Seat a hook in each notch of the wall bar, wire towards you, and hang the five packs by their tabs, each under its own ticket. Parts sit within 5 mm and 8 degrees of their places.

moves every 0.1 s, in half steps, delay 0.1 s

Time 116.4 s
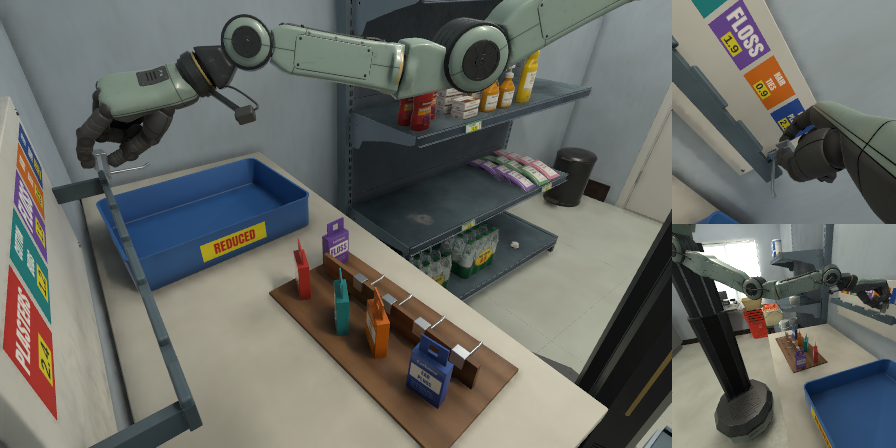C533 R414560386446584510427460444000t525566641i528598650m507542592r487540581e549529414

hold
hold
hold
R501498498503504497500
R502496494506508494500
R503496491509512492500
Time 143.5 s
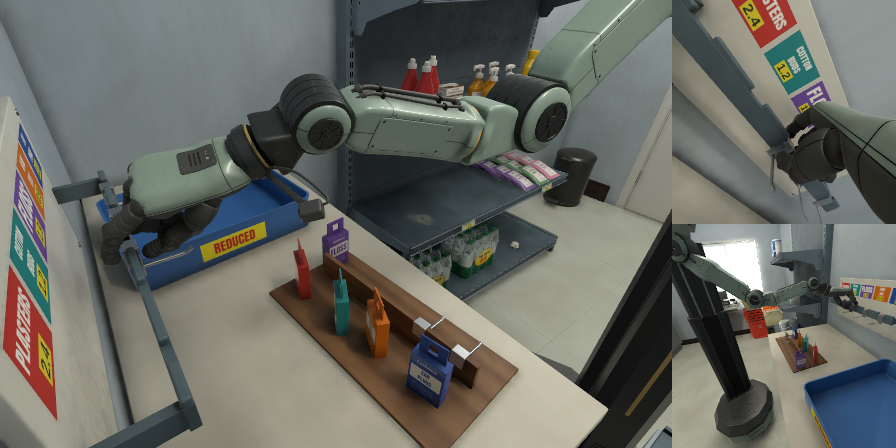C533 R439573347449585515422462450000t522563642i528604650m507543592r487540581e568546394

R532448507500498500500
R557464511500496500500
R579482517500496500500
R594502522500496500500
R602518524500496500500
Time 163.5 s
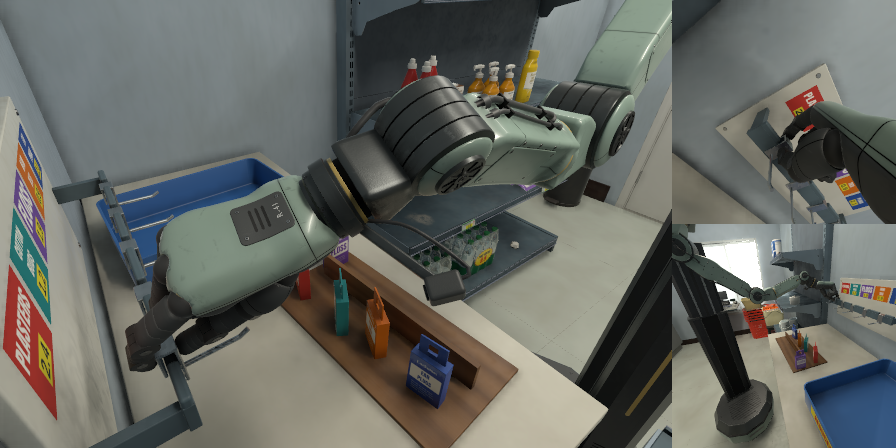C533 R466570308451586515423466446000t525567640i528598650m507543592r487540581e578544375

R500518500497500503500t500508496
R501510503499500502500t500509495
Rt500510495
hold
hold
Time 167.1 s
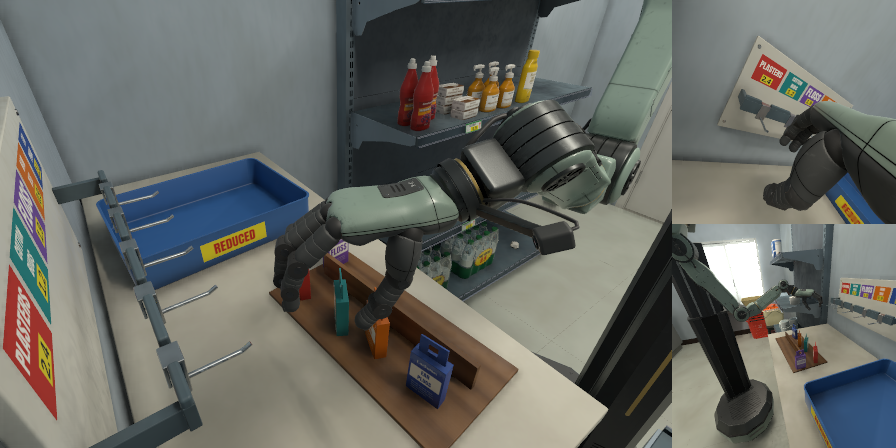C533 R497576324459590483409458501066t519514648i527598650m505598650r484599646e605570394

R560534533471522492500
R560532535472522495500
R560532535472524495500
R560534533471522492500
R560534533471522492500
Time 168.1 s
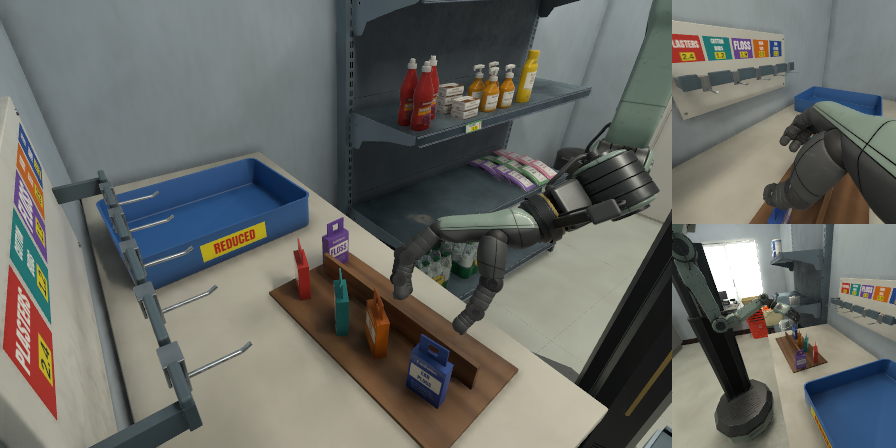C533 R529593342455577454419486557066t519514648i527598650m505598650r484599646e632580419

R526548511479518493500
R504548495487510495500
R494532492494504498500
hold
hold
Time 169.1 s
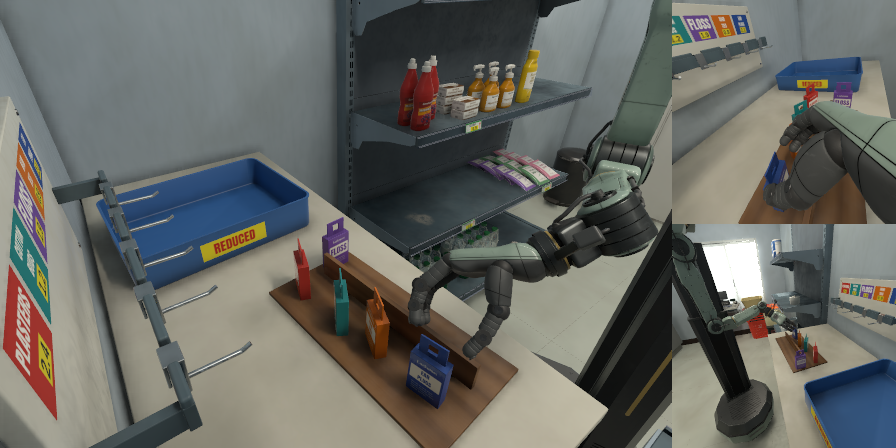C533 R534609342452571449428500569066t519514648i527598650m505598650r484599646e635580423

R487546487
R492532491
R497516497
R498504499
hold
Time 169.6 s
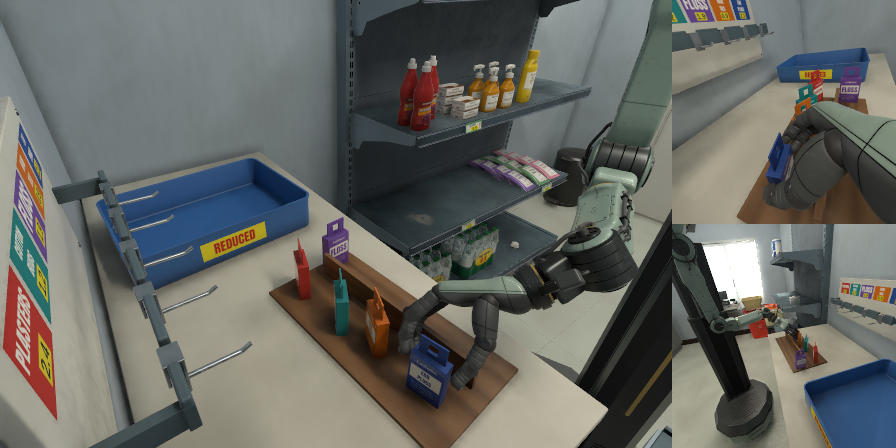C533 R531619339452571449427500569066t519514648i527598650m505598650r484599646e633580420

hold
Rt500504500i500498500m500498500r500498500
Rt500507500i500495500m500495500r500495500
Rm500495500
Rt500505500i500495500m500495500r500495500
Rt500499500i500500501m500495500r500495500
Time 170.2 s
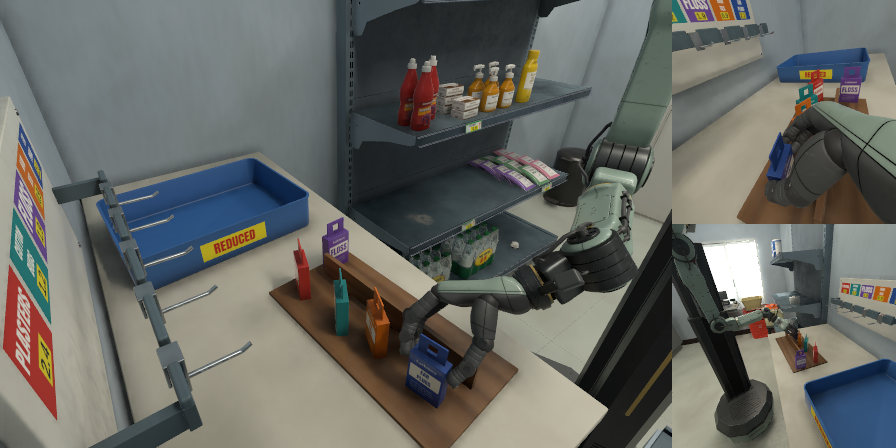C533 R531619339452571449427500569057t520519649i527594650m505594650r484594646e633580420

Rt500502500i500499500m500499500r500495500
Rt500507499i500497499
Rt501512499i500495499m500499499
R500496500t501510499
R500474500t501510499i500494500m500496499r500498500
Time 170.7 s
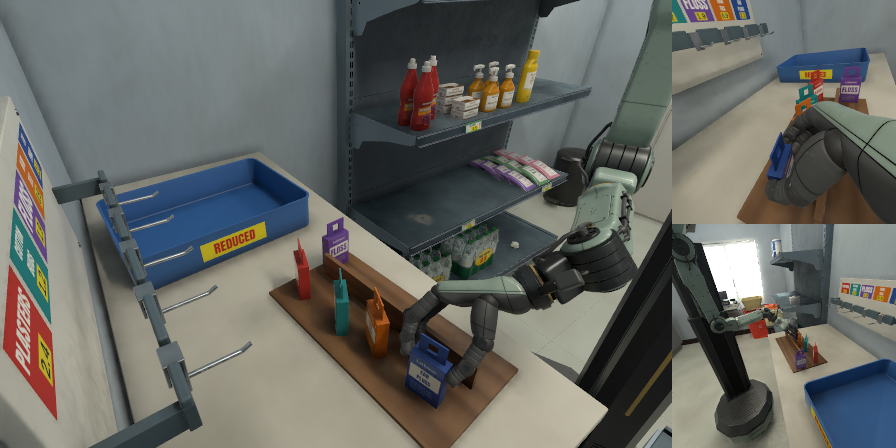C533 R531619339452571449427500569055t520520648i527593650m505594650r484589646e633580420

R500448500t500509499i500493499m500495499
R495420502
R487404508500502500500
R466408520
R445424532500504500500
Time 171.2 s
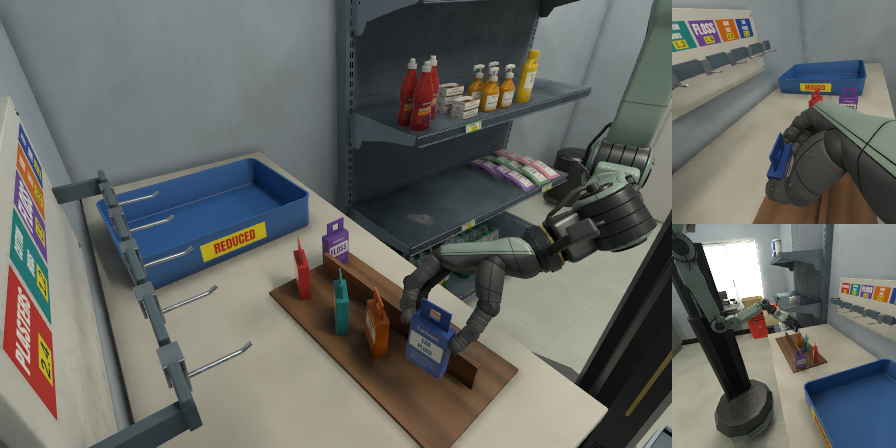C533 R529600341451571449428500569054t519520649i528592650m505593650r484587646e632580419

R428446543
R417464550499506502500
R412474552499506502500
R412476552502506501500
R412478554502508501500
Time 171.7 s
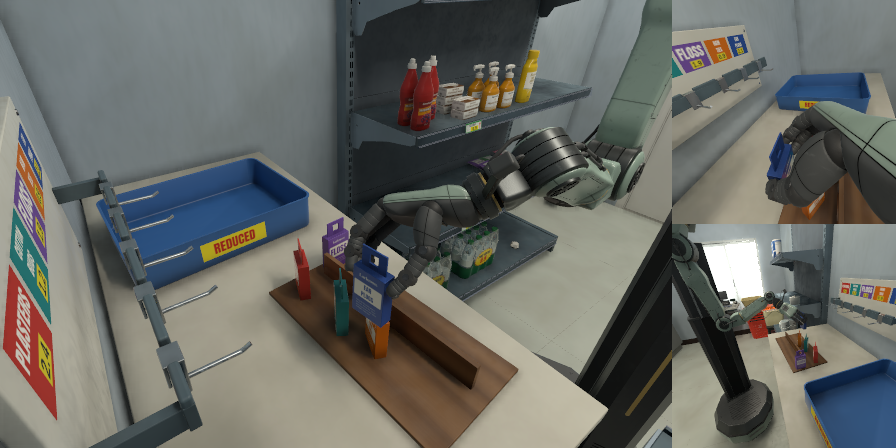C533 R508588354449571451431500572054t519520649i528592650m505593650r484587646e624579414

R412480554499508502500
R412484554499506502500
R410486554500506500500
R410488554500506500500
R410492554499508502500
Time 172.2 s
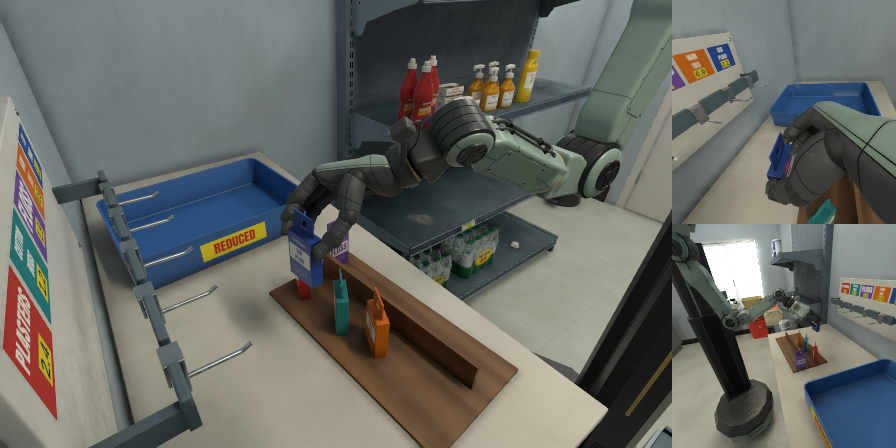C533 R483583368447571454435501576054t519520649i528592650m505593650r484587646e609575411

R410496554501508503500
R410498554502506501500
R412500554500506500500
R411502556499508502500
R409504555499508502500
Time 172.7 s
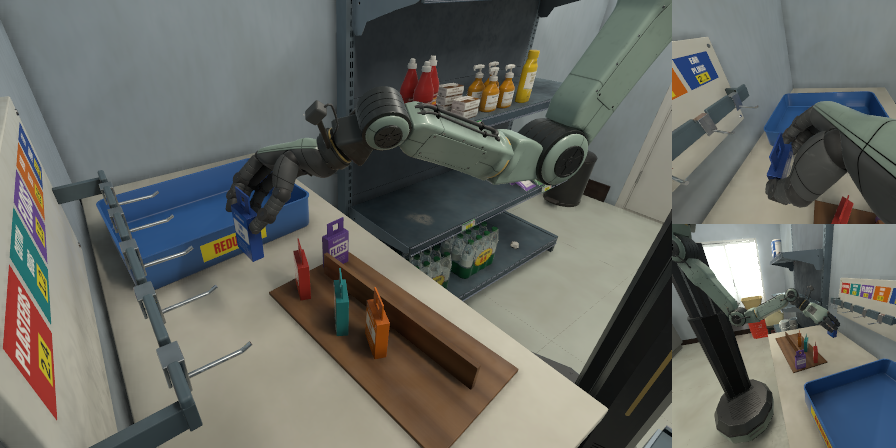C533 R458582384444571457439500579054t519520649i528592650m505593650r484587646e592568411

R408504551500506500500
R410504545500506500500
R412504535500506500500
R426502513
R444500489499504502500
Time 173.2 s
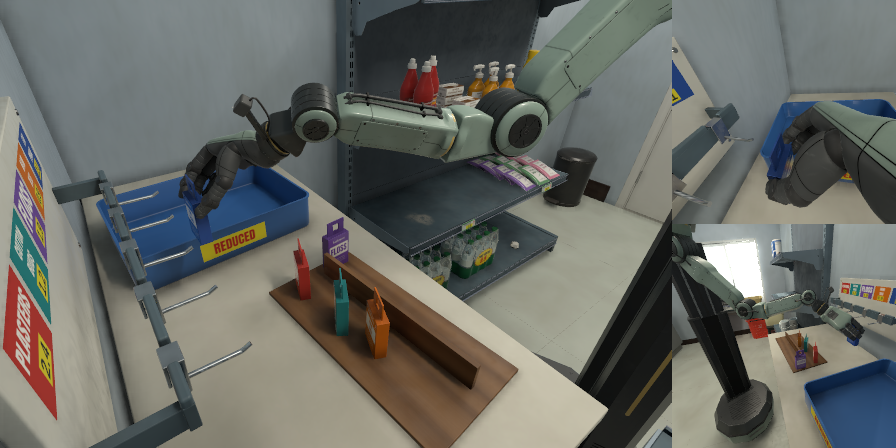C533 R433583396443571459443501582054t519520649i528592650m505593650r484587646e572555413

R471502486
R492500491
hold
hold
hold
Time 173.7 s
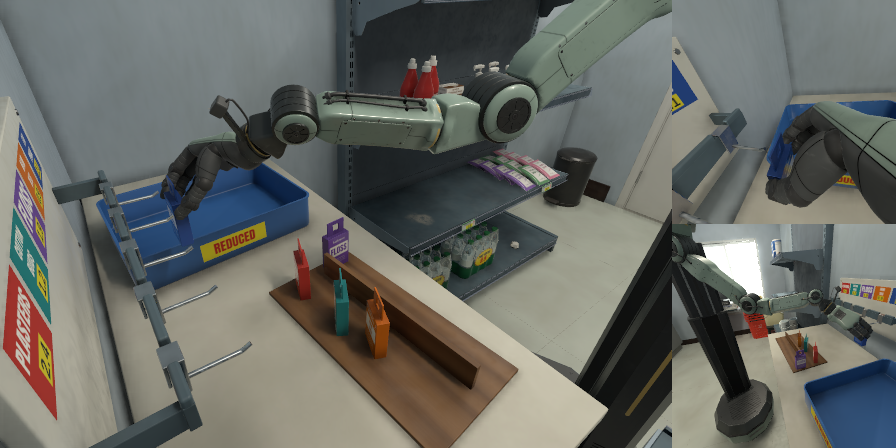C533 R427583394441570460444500583054t519520649i528592650m505593650r484587646e564548411

hold
R501502496
R501504496
hold
hold
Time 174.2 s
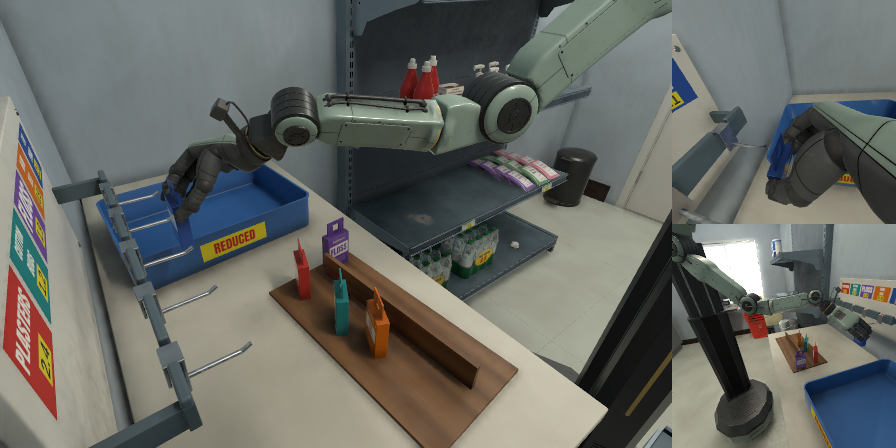C533 R427584394441570460444500583054t519520649i528592649m505593650r484587646e565549411

hold
R491496497501500498500
R483494494t501510499i499494500
R484494492503500499500
R484498490
R477500486
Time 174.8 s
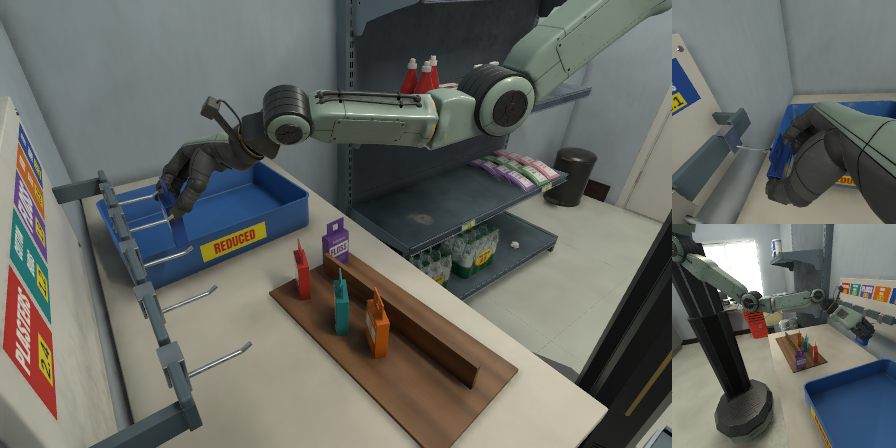C533 R424583393442571461444500583054t519520649i527592650m505593650r484587646e561545410

R472502482
R469502479
R471502480
R480504485
R490508492
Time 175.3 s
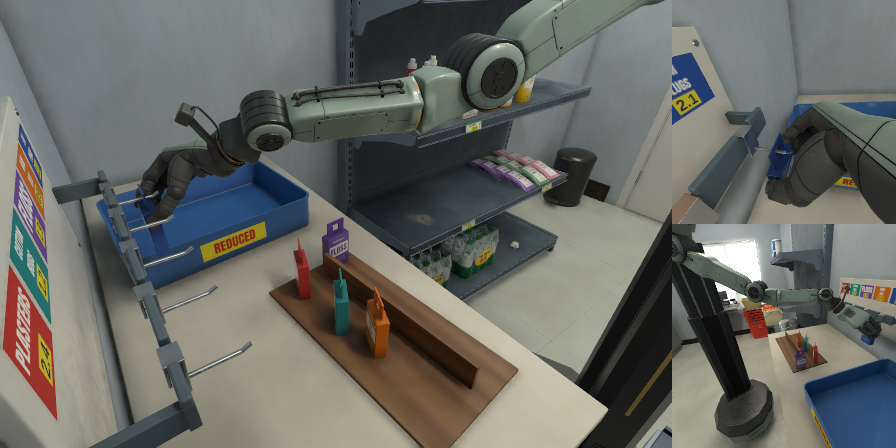C533 R417584388442572461444500583054t519520649i527592650m505593650r484587646e552532406

R496506499
hold
hold
hold
hold
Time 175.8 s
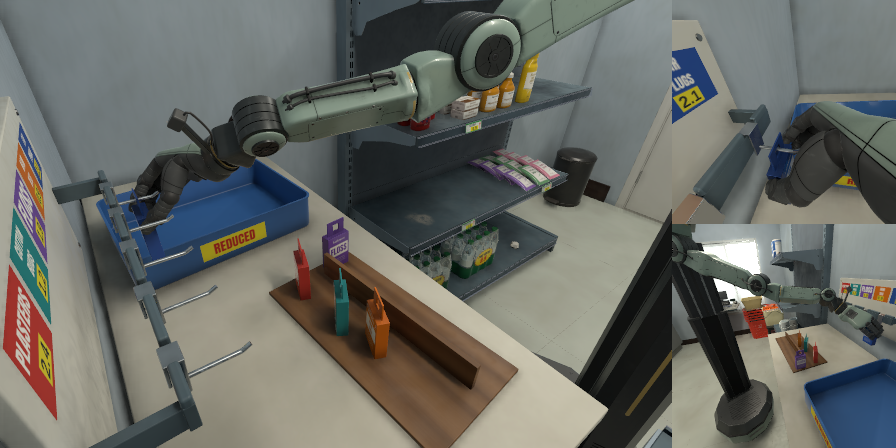C533 R415585387442572461444500583054t519520649i527592650m505593650r484587646e549526405

hold
hold
R501498503
hold
R500498500
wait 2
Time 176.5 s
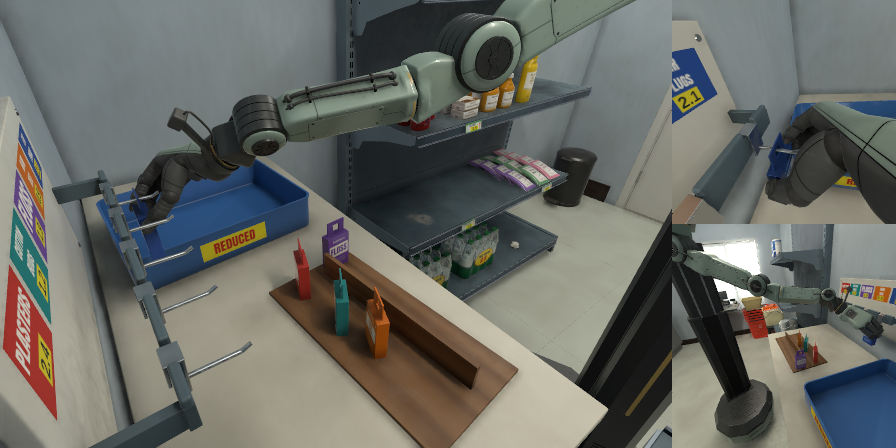C533 R416585387442572461444500583054t519520649i527592650m505593650r484587646e550526405

Rt500506500i500496500m500498500
Rt500501500i500499500m500499500
Rt500499500i500501500m500501500r500501500
hold
Rt500499500i500501500m500501500r500502500
Ri500501500m500501500r500502500
Rt500496500i500505500m500504500r500505500
Rt500495500m500505500r500508500
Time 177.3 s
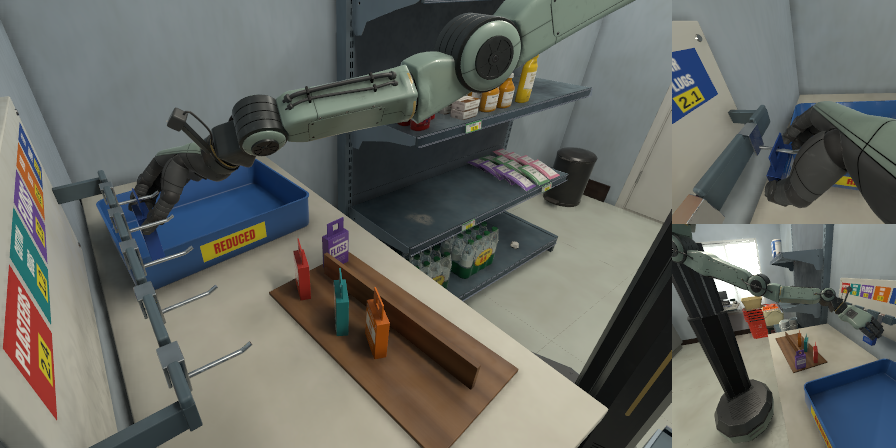C533 R416585387442572461444500583058t519518649i527594650m505594650r484589646e549526405

Rt500496500i500503500m500503500r500509500
hold
R503500503
R515498512
R526498517
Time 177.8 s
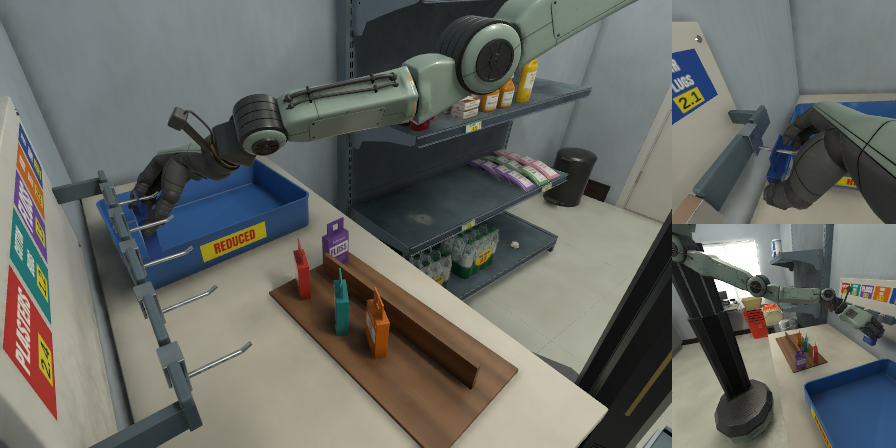C533 R416585387442572461444500583066t519514649i527598650m505598650r484599646e550527405

R530500519
R537498521
R547500524
R551500524500502500500
R562500517501504498500
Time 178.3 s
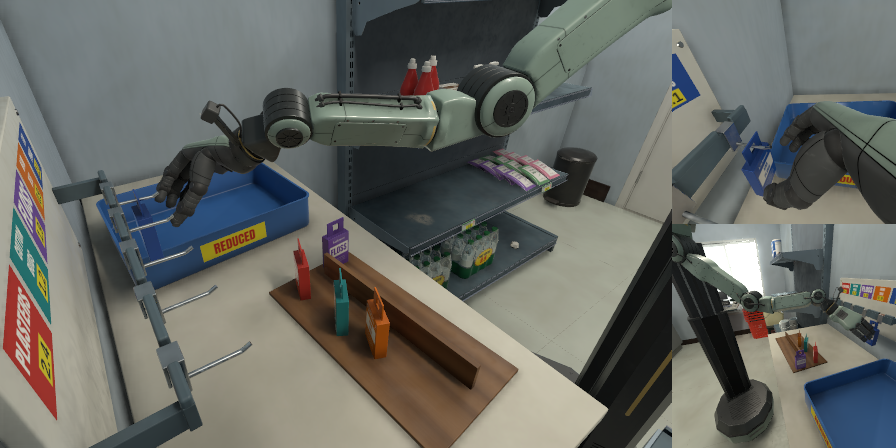C533 R425584393442572461444500583066t519514649i527598650m505598650r484599646e562545410

R582504503501510496500
R595512488502514494500
R597514476502516494500
R595514469502518494500
R594516467503520492500
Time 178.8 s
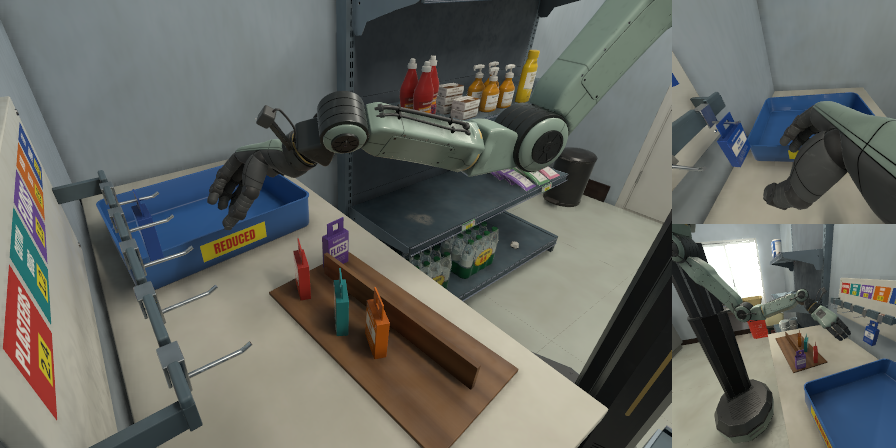C533 R447586393441574468453501588066t519514649i527598650m505598650r484599646e580561410

R594518467503520492500
R594516467503518492500
R596516467502518494500
R596516467502518494500
R594516467503518492500
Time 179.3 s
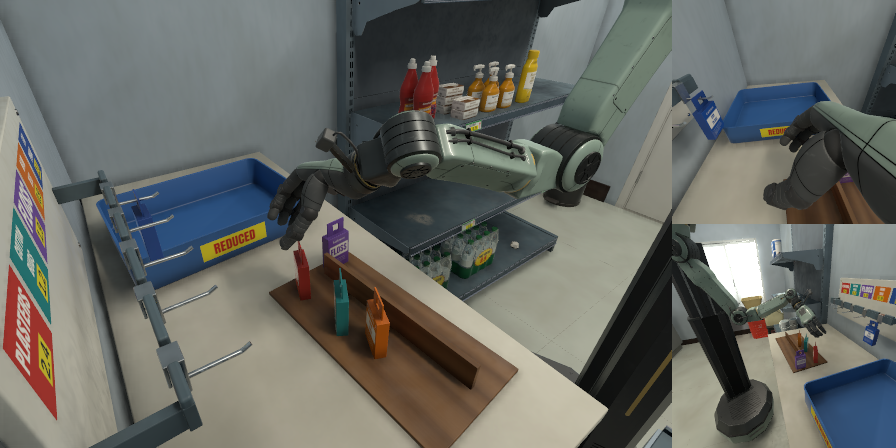C533 R476591384440578481471501596066t519514649i527598650m505598650r484599646e595569405

R594514467503520492500
R594520467503520492500
R589526467503518492500
R568534475502516494500
R531542483499512496500
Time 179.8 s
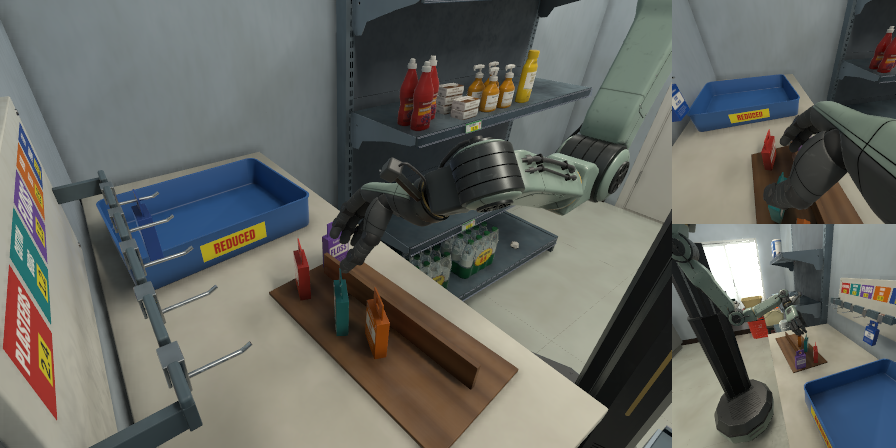C533 R502596376443582493488500599066t519514649i527598650m505598650r484599646e606573402

R503540492499506496500
hold
R498504499
R503500499500500500500
hold
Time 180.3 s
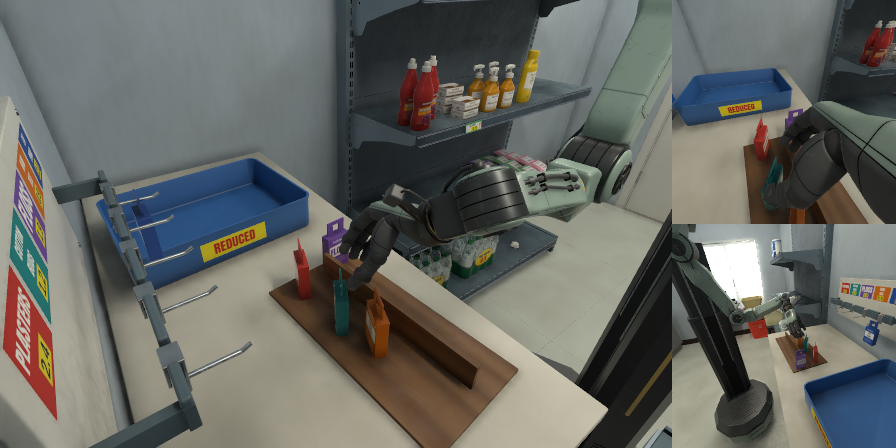C533 R503603375444583495493501600066t519514649i527598650m505598650r484599646e607572401

R500500500
hold
hold
R498500499
R498500499
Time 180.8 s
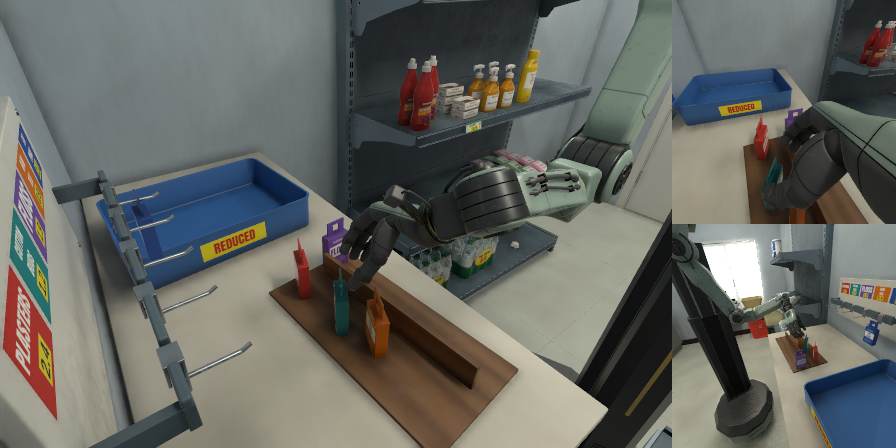C533 R503603375444583495493501600066t519514649i527598650m505598650r484599646e607572401

hold
hold
R494520500
R489540501502500501500
R485554499
R484556499
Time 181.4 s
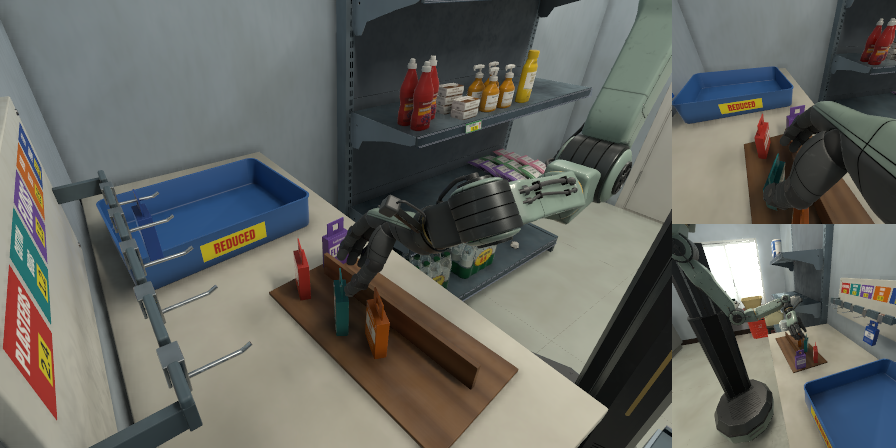C533 R502607375444583496493500600066t519514649i527598650m505598650r484599646e606572400

R487548500
R492532499
R496516501
hold
hold
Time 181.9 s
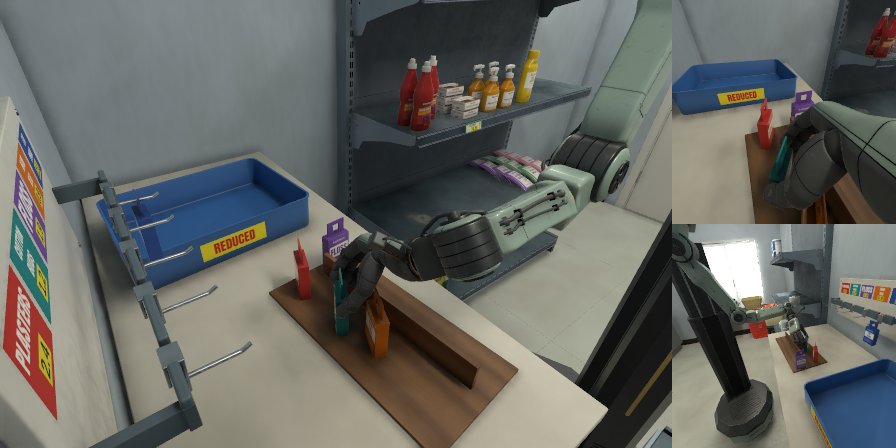C533 R499618374444582496493500600066t519514649i527598650m505598650r484599646e604571400

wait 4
R503498499
hold
hold
hold
Rt500505500i500497500m500496500r500497500
Rt500507500i500495500m500495500r500495500
Rm500495500r500495500
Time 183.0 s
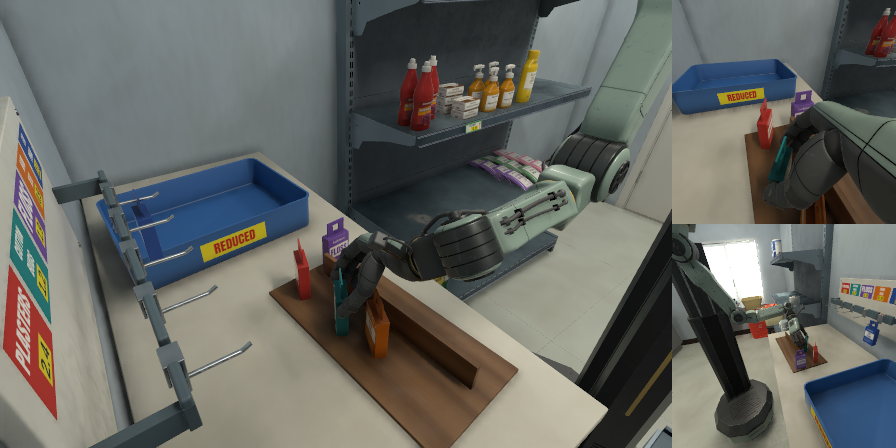C533 R499618374444582496493500600065t519514649i527598650m505598650r484598646e604571400

Rt500504500i500495500m500495500r500495500
Rt500499500i500495500m500499500r500495500
Rt500501500i500499500r500495500
Rt501506499i500498499m500499499
Rt501511498i500497499m500498499
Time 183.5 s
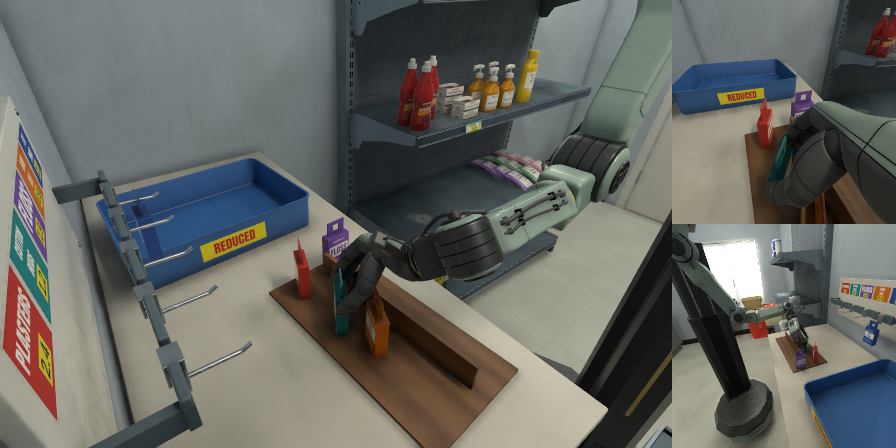C533 R499618374444582496493500600057t519517649i527592650m505593650r484590646e604571400

R500488500t501511498i500495499m500497499
R500466500i500493500m500496500r500499500
R491446489500496500500t500509499r500498500
R476432471500488500500i500493499
R461432453500480500500
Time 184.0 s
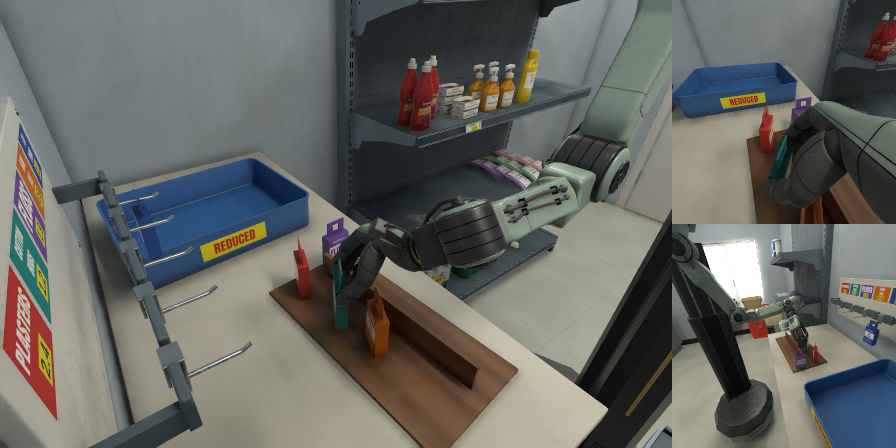C533 R498611373444583495491500600054t520521648i527593650m505593650r484588646e604571399

R453440440502474501500
R449446434502472501500
R447448433499472502500
R449448434497472501500
R449448434498470499500
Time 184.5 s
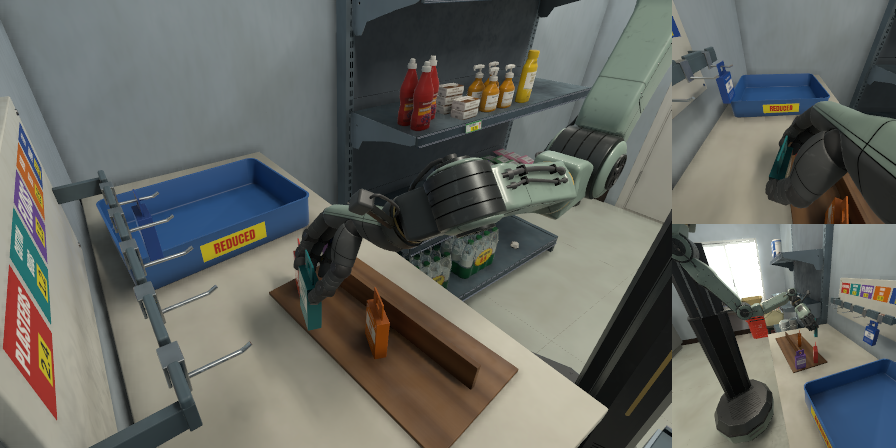C533 R485595356446583483469499595054t519520648i527592650m505593650r484587646e595565392

R446450435500472500500
R442456436497474501500
R445468445497478501500
R452482460498486499500
R467494478498494499500
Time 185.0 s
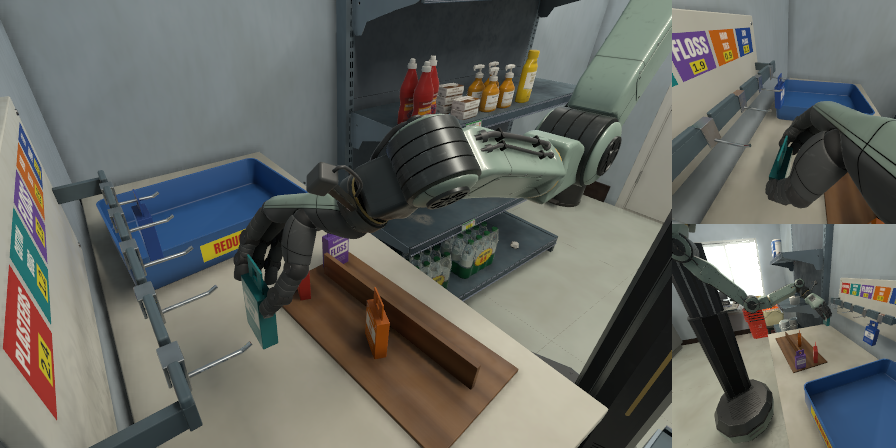C533 R471582338452583470446500584054t519520648i527592650m505593650r484587646e584555384

R487498494499498502500
R500500500
hold
hold
R488498492503500499500
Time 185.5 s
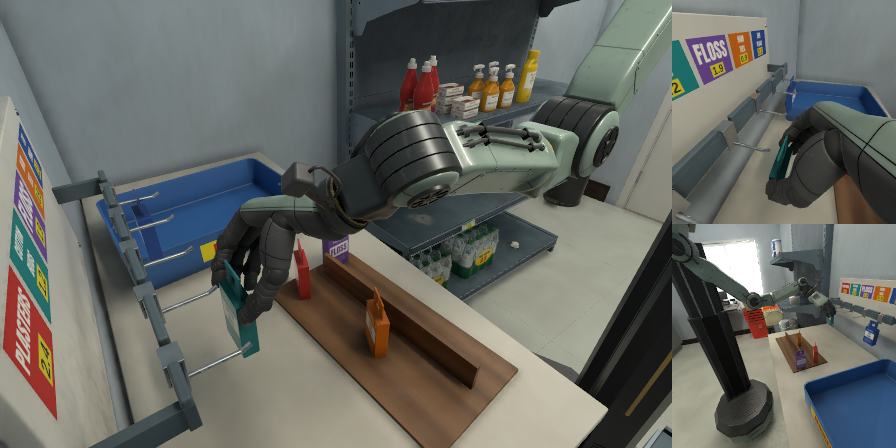C533 R467582335453582468444500583054t519520648i527592650m505593650r484587646e581551382

R475498481505500498500
R470500477
R471504480
R469502481
R469502481
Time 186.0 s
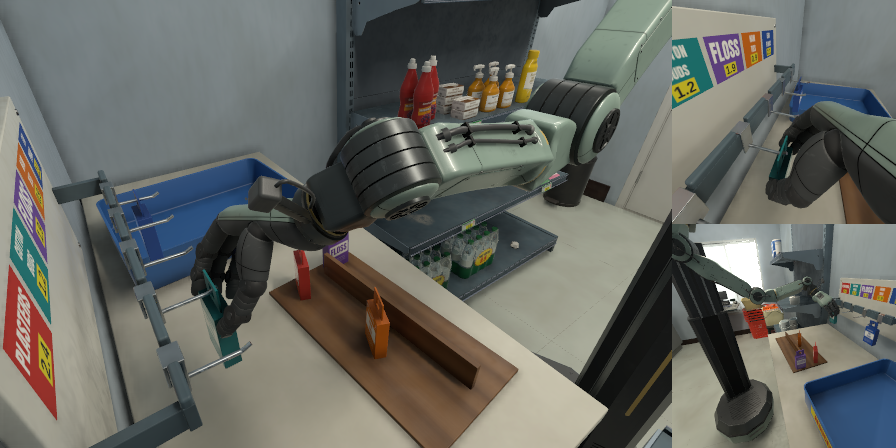C533 R460582331454584470444498583054t519520648i527592650m505593650r484587646e575543377

R479506487
R492510493
hold
R500500500
hold
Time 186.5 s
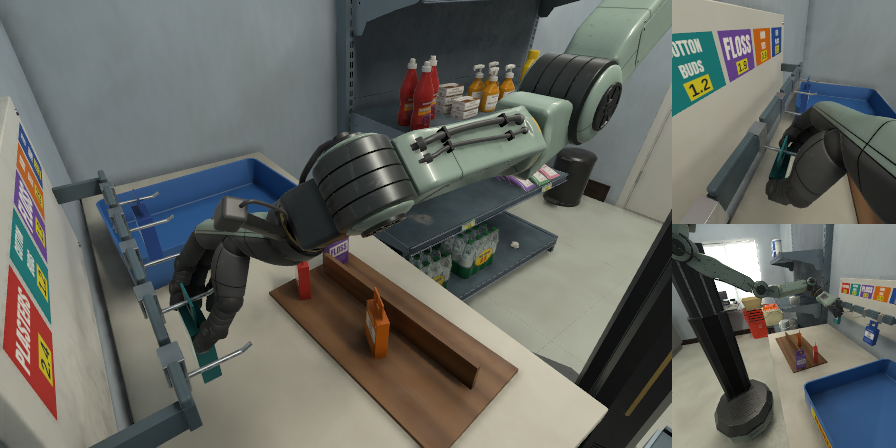C533 R456584327454584470444499583054t519520648i527592650m505593650r484587646e570535374

hold
R500500500501500498500t500505500i500497500m500498500
Rt500499500i500499500m500499500
Ri500501500m500501500r500501500
Ri500501500
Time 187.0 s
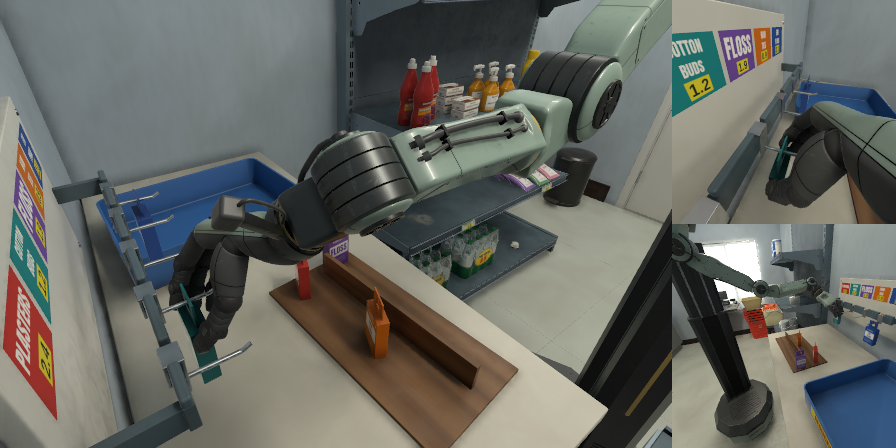C533 R456584327455584470444499583054t519520648i527592650m505593650r484587646e570535374

Rt501500500i500502500m500502500r500502500
Rt500499500m500502500r500502500
Rt500495500i500505500m500505500r500506500
Rr500508500
Rt500497500i500503500m500503500r500509500
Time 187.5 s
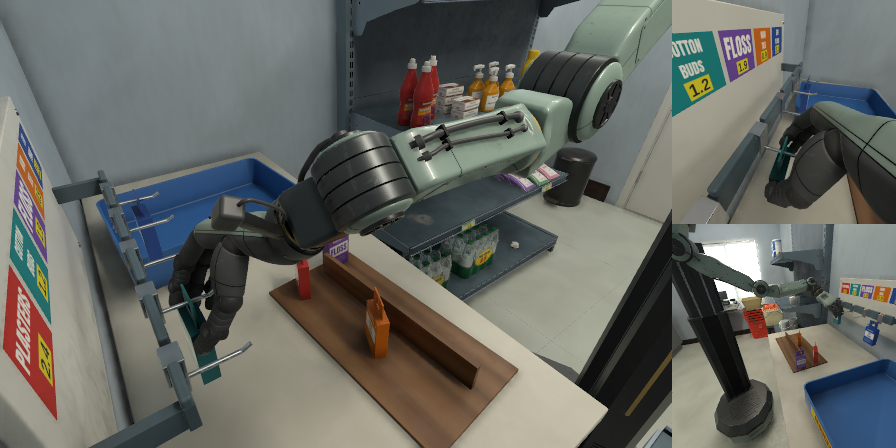C533 R456584327455584470444499583063t519516648i527597650m505597650r484591646e570535374

hold
R510498508
R527498520
R543498529
R553498535500502500500
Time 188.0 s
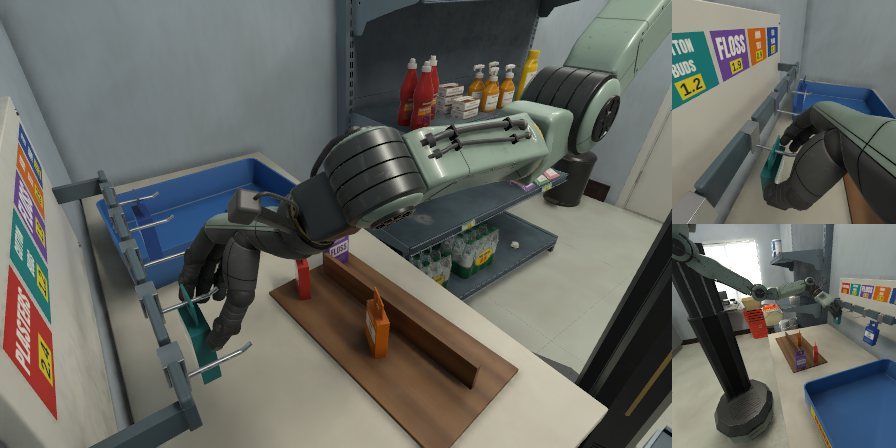C533 R459583330455584470444499583066t519514648i527598650m505599650r484599646e573539376

R559498537500504500500
R567502540499506502500
R578510544499510502500
R588518547500514500500
R592520546500518500500
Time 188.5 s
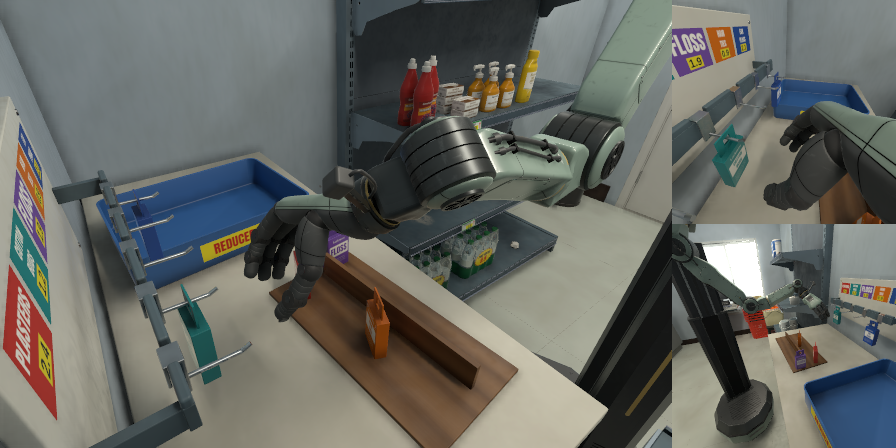C533 R478584341452583473449499586066t519514648i527598650m505599650r484599646e587557385

R592524546499520502500
R591526544499520502500
R591524544500520500500
R591524544500520500500
R589528543498520499500
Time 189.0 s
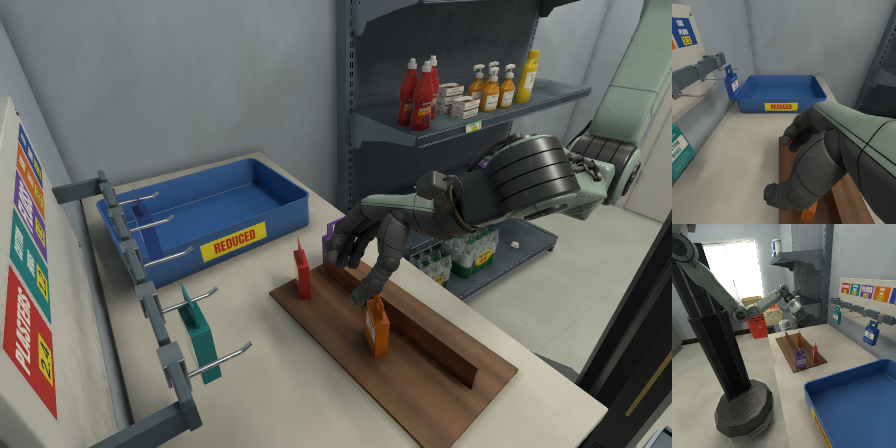C533 R503590354446582481465499594066t519514648i527598650m505599650r484599646e605570395

R585534542498520499500
R565540533500518500500
R530548517500514500500
R503542503
R496522501
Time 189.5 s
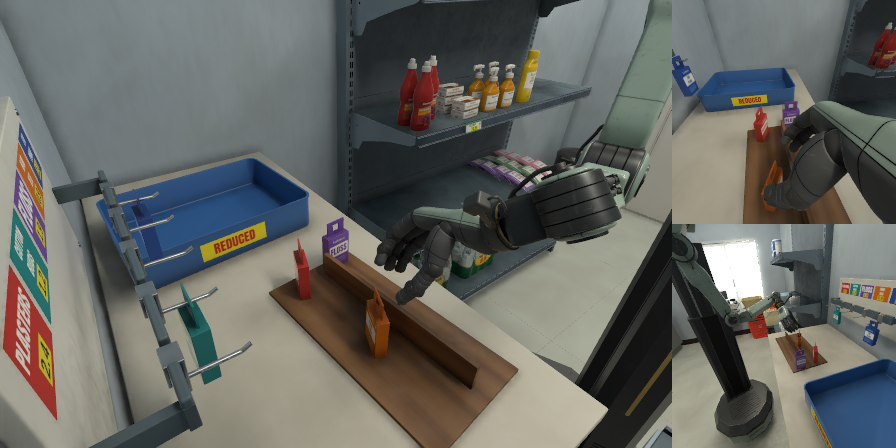C533 R519600363443582488480500598066t519514648i527598650m505599650r484599646e617576403

hold
R502500501
hold
hold
hold
